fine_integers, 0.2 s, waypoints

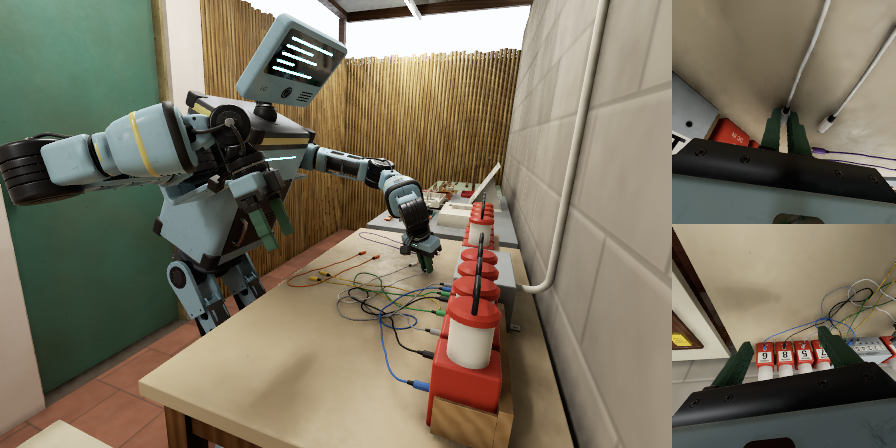R 394 -394 229, 40 10 -91, -25 97 0, 90. L 601 138 18, 21 37 -90, -86 51 1, 11. Base. Camera 728 -930 413, -37 90 -25, 92 39 3
39432,-39398,22908,-3430,26931,756,9026,60136,13768,1751,-13524,23870,3125,1088,0,0,0

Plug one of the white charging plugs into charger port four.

39426,-39403,22893,-3429,26931,758,9026,60278,13293,3551,-13416,23922,3101,0,16,2,1
